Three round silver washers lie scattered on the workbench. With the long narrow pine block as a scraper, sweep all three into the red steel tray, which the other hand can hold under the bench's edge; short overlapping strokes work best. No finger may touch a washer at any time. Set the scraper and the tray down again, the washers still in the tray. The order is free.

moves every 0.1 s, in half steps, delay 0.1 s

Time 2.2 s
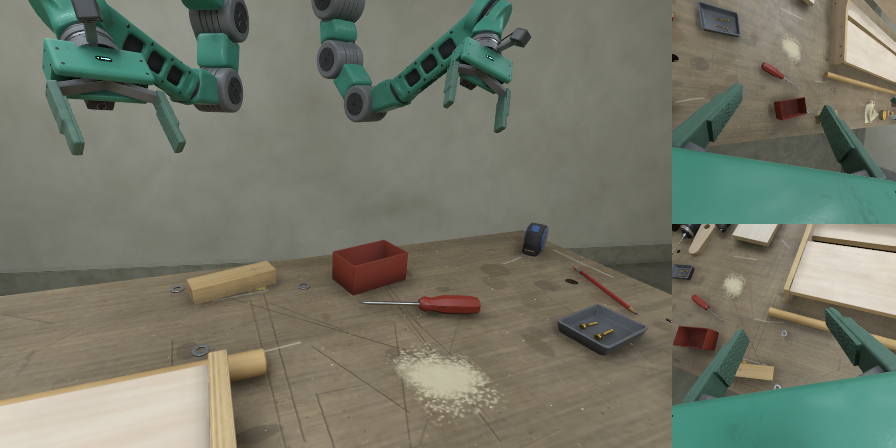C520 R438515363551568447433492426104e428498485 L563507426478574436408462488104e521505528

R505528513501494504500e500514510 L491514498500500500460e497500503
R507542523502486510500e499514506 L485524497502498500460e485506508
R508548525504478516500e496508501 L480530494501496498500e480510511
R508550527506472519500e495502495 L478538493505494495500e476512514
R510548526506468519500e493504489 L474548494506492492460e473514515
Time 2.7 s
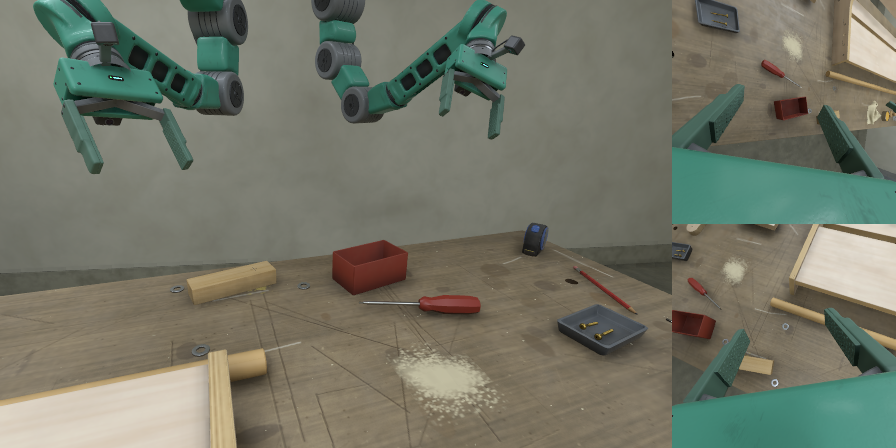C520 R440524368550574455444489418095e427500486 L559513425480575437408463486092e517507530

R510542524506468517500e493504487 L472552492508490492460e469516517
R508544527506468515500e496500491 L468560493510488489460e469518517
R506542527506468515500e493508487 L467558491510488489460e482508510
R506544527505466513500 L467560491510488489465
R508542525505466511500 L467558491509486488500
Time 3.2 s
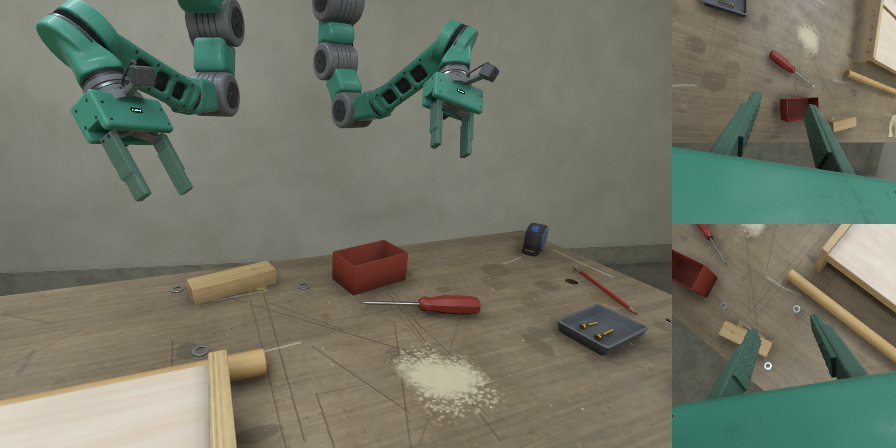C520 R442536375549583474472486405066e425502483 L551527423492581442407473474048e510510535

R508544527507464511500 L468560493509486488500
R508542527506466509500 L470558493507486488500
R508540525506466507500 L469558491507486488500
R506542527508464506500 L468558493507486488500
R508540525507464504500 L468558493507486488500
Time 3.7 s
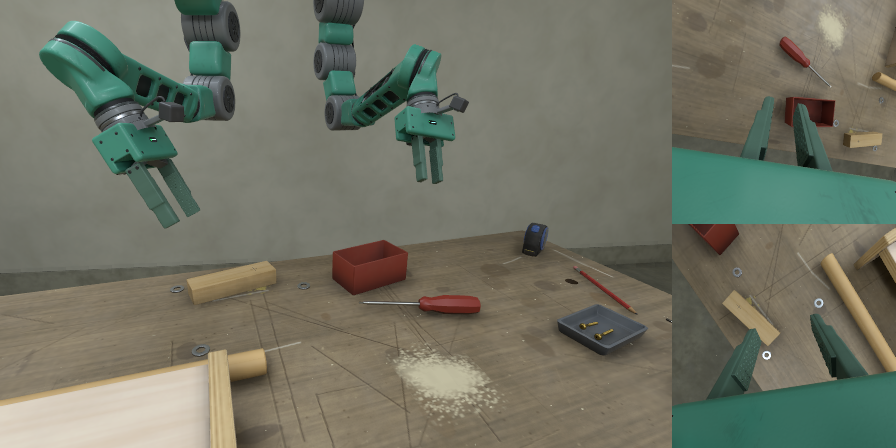C520 R444547382547588494505491401066e424503479 L543543420509586449409486461026e504513538

R508540525507466503500 L468558493507486488500
R508540527506466501500 L468554493506488488500
R506542527508464500500 L470552493506490488500
R506542527508464500500 L473544492504492491500
R508544527508466498500 L478536493503494495500
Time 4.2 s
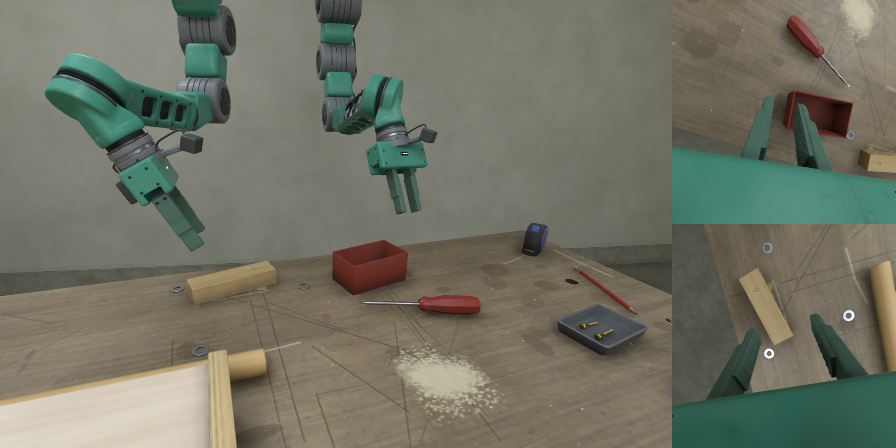C520 R446558389544588515537497407066e423504473 L535558419523587456413498450026e502514538

R509546529507470496500 L483530496501496498500
R508540525505480497500 L487522497
R506528515 L491516498
R502516508500498500500
R500504502
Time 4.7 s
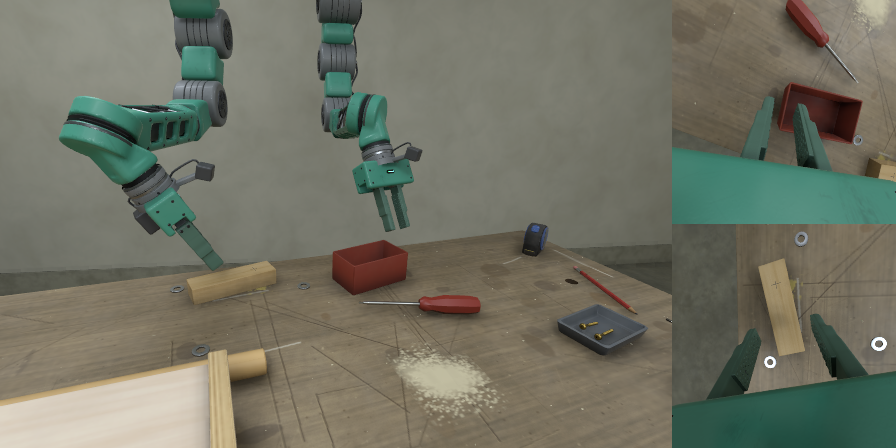C520 R448568395542587527554500416066e422506472 L531564418526587458415500448026e501514538

hold
hold
R500516498 L498516500
R500534498 L496534499
R498548499 L496548499
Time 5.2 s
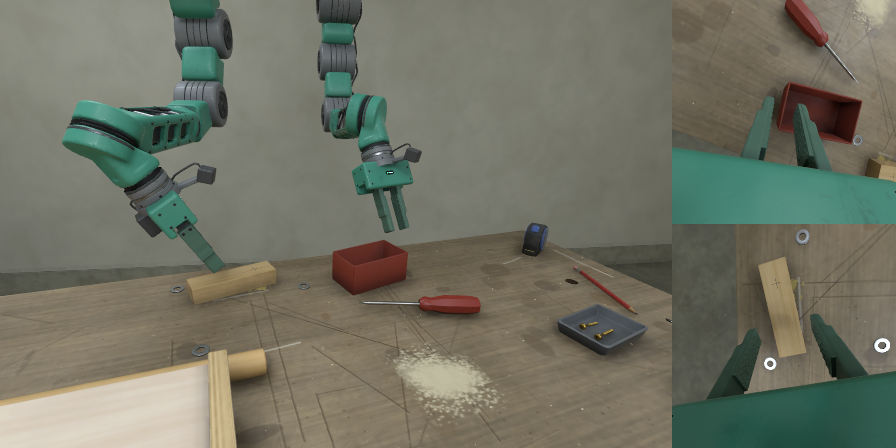C520 R448570394542587527554500416066e422506471 L531566417526587457415500448026e501514538

R498550500 L498550499
R500542500 L500544500
R500532500 L500530500
R500516498 L500516500
R500506500 L500506500
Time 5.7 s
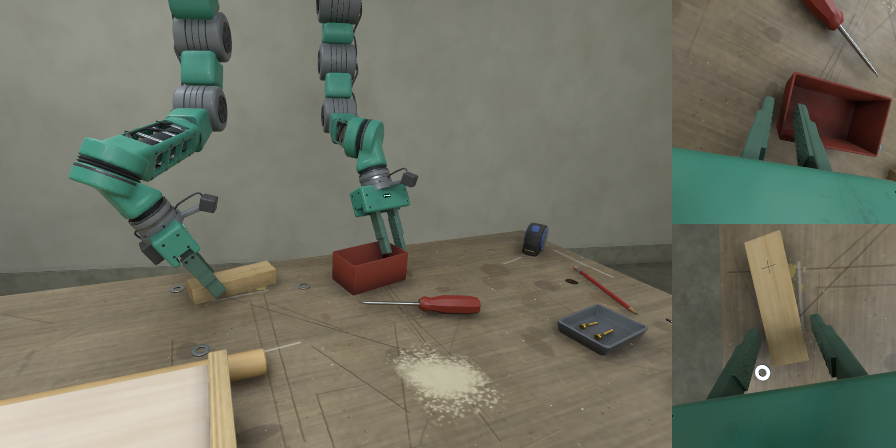C520 R448581394542587527554500416066e422508470 L530576417526587458415500448026e501514538

hold
hold
R500500500500500500465 L500500500500500500474
hold
hold
hold
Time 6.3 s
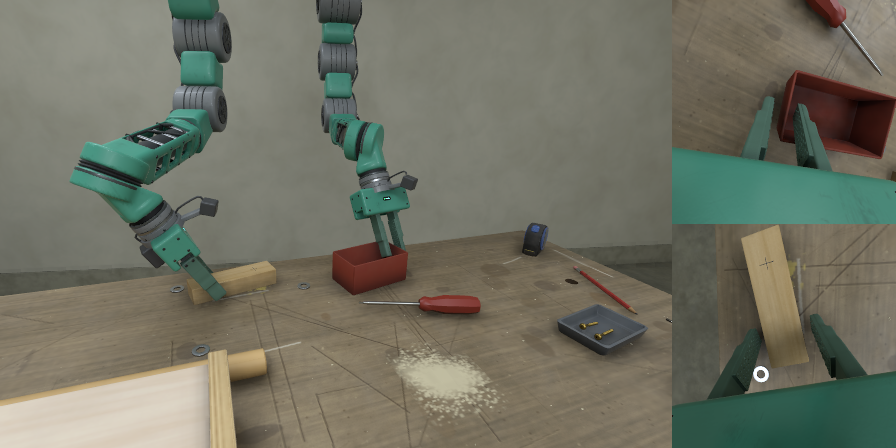C520 R448581394542587527554500416059e422508470 L530577417526587457414500448022e501514538

hold
hold
hold
hold
hold
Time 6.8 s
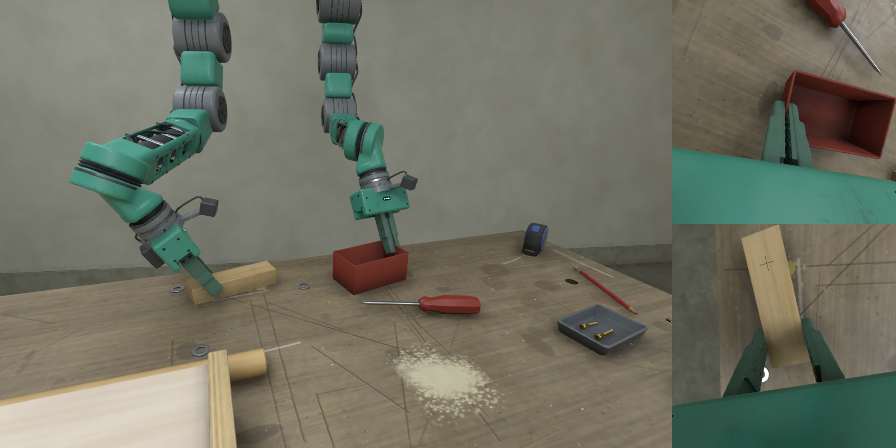C520 R448581394542587527554500416043e422508470 L530577417526587457414500448003e501514538

hold
R500498500 L500496500
R500490500 L500484500
R500482500 L498466500
R498474499 L487450507
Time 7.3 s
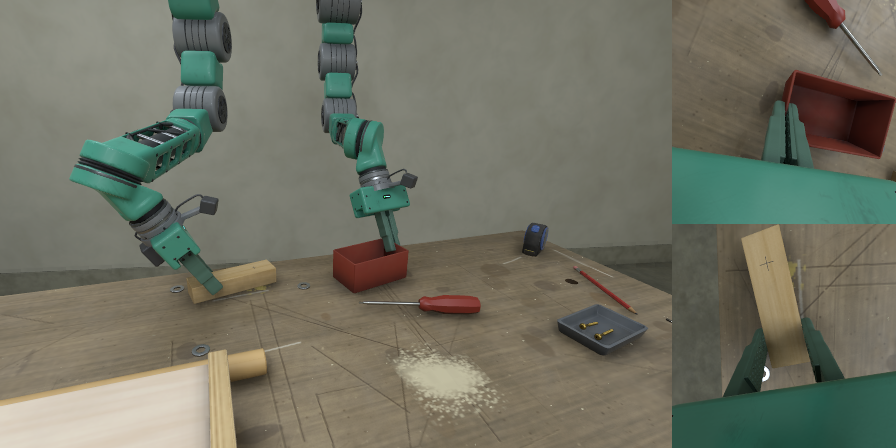C520 R448579394542587527554500416043e422508471 L530574417526587458414500448002e501514538

R493468497 L472446519
R485470497 L451462536498504500500
R478476495500504500500 L431484549500508500500
R472486494502512500500 L418498560500510500500
R467492491500518500500 L410500562500512500500
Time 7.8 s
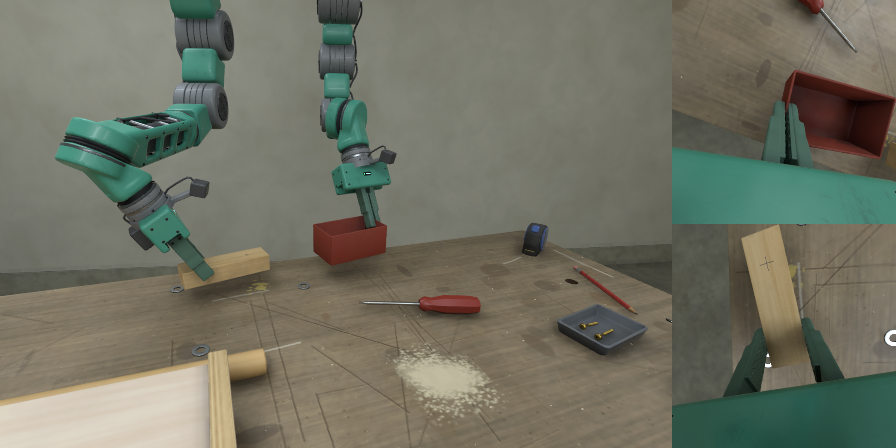C520 R443573393543587525550500414043e423506471 L516566428524587456412501452002e499515550

R469498489500522500500 L406502565500512502500
R469500491500524500500 L406502565499514502500
R469500489500526500500 L406504565499514502500
R471502490500524500500 L407510561500512500500
R471502488500524500500 L410526544500512500500
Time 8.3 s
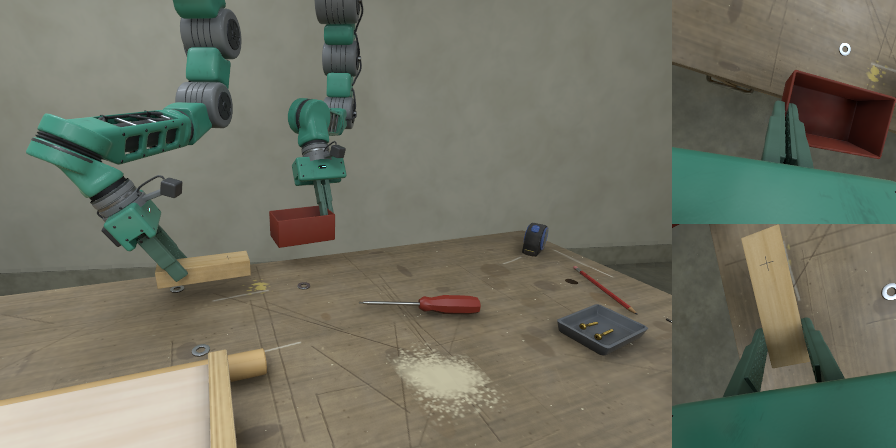C520 R435573391548587516531500405043e424506473 L492567445519586453407501463002e503513566

R468500487500524500500 L414546526500510502500
R469500489500524500500 L423570506500506502500
R469502489500526500500 L428580484
R469502489500524500500 L430582471
R469502489500524500500 L422570465
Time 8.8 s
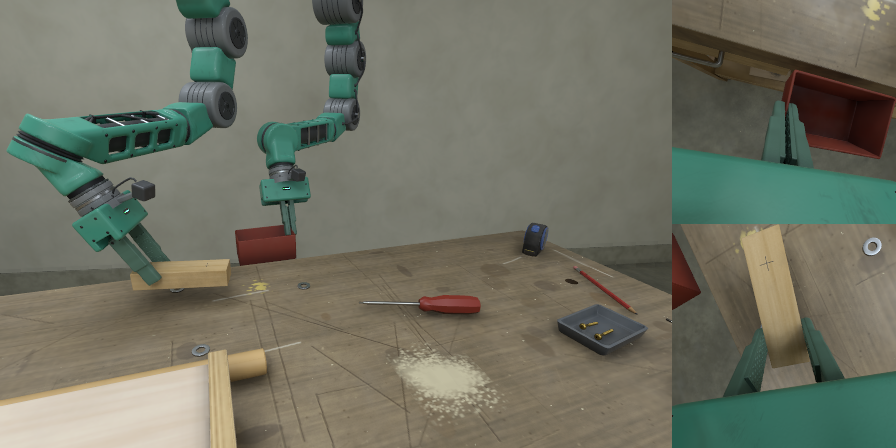C520 R427573388550587505508500400043e426506474 L472585445517587453406501467002e503515558

R467504489500524500500 L412552459
R467508489500524500500 L405530452
R469512491500516500500 L411514455
R474516494500508500500 L425504462
R483516496 L447502473
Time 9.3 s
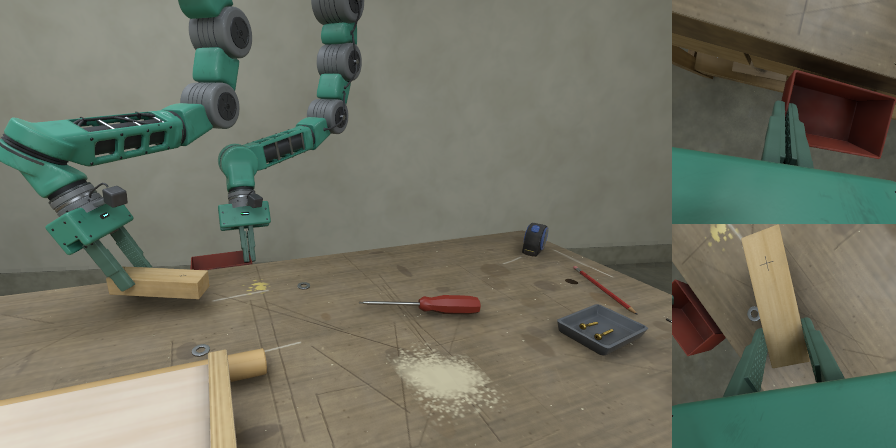C520 R419576386550587496492501400043e427507473 L450593435517586453406501467002e491515540

R493514497 L463500482
L482500492
R500504502 L495498497
hold
hold
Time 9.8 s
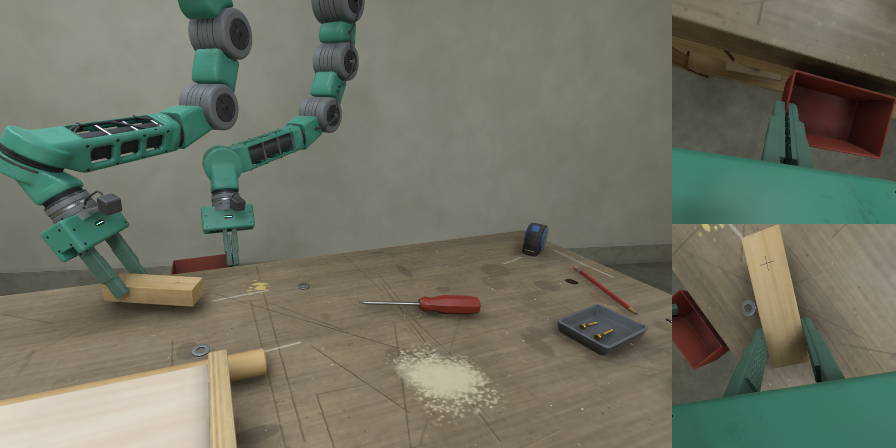C520 R418578385550587496492500400043e427507472 L445593432517587453406501467002e488514536

R500510502 L499498496
R501520506 L501498496
R502518518 L503498493
R503508532498502500500 L504500493
R503504549 L502498491499500502500
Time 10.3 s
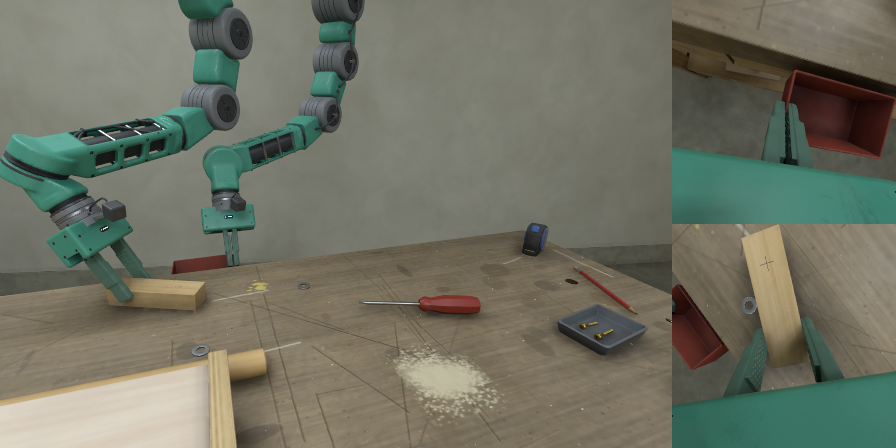C520 R418581389550587496491500400043e428507475 L445593431517587453406501467002e488513535

R506502560 L503498493
R506502560
R507502556 L499498496
R505502546 L500500498
R505502538
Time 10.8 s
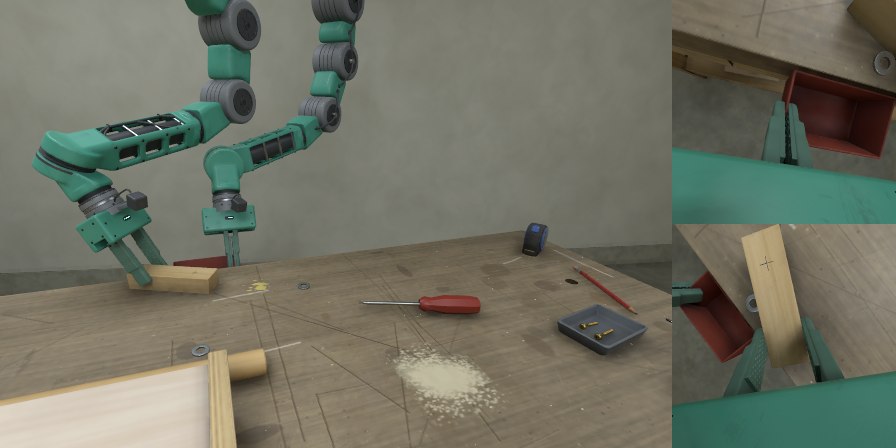C520 R419581403549587495491499400043e436503485 L446593430516587453406500467002e487513534

R503502532
R503502530
R502500528
R503500524
R503500514
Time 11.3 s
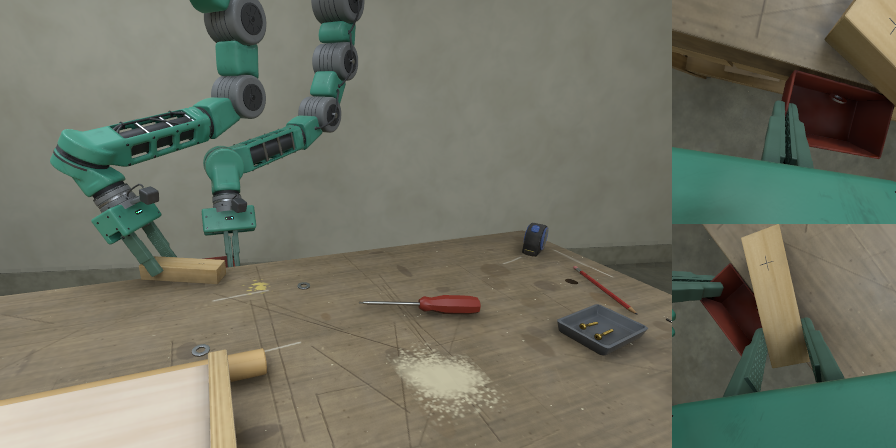C520 R420581411550587495491500400043e440501489 L446593430516587453406500467002e487513535

hold
hold
hold
R500486492500502500500 L514498505
R502474483500506500500e496502499 L529498512
R507472468500518498500e494506501 L552500519
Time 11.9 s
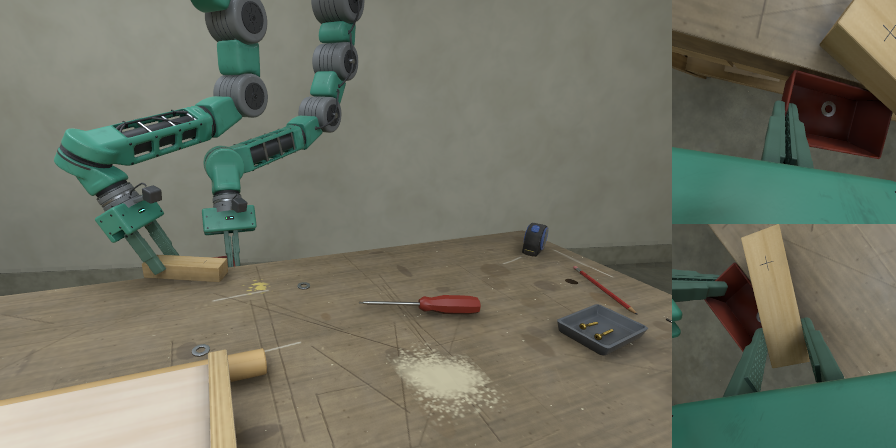C520 R420579410549587495490500401043e440501490 L447593430516587453405500467002e489514537

R510478455500528498500e491508504 L568500525
R512486446500536500500e487504507 L579498529
R514494443500538500500e485500508 L583498530
R514500445500540500500e486500509 L582498528
R514500443500540500500e484502510 L583500530
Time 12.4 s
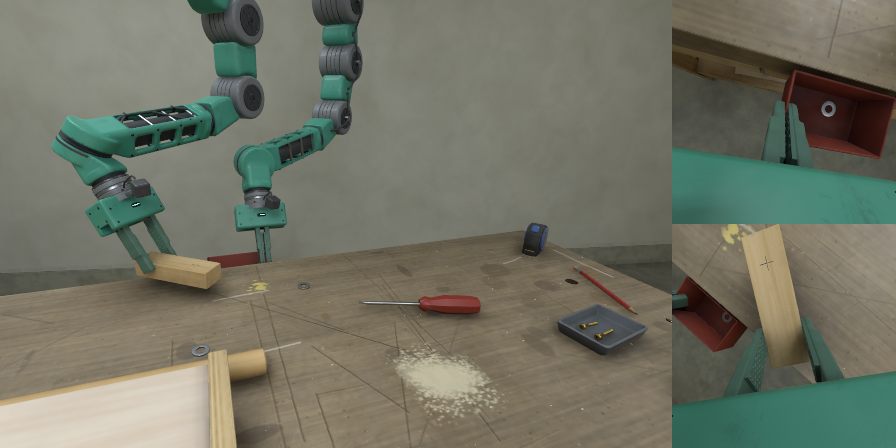C520 R423576398546587482462500407043e437502492 L466593437516587453405500467002e499516551

R514500445498538500500e481502508 L583500530
R514498443498540500500e479502507 L582500528
R515496443498540500500e477502505 L582500528
R517496443498540500500e471504501 L584500528
R518498445500538500500e470504495 L584498526
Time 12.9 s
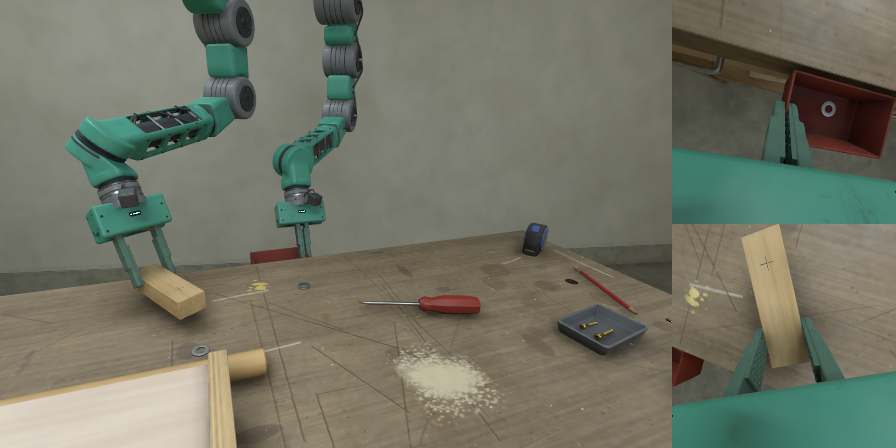C520 R427575383536587466432500427043e431503493 L488593445516587453405499468002e503515565

R517500443500538498500e471508488 L584498526
R517504441498532500500e472510478 L577500523
R516510445498524500500e477514471 L570500521
R514518462498514500500e484512475 L555498516
R511528485e492508485 L535498510
